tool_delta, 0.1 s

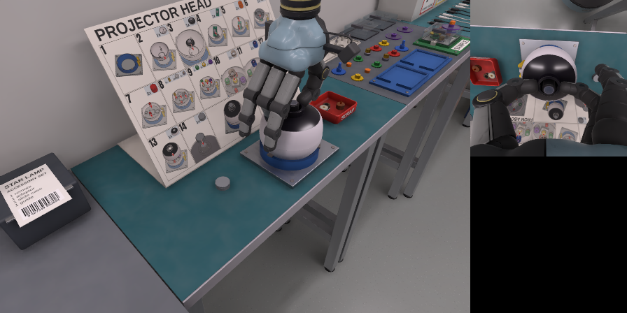R 94 333 505, 2 100 0, -73 1 -68, 36, tips 0 -31 156, 30 94 176, 0 29 157, -30 94 176. Camera 439, -3 66 75, 100 4 0

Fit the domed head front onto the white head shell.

R500500497500500500485t500508498i500501500m500487498r500500500
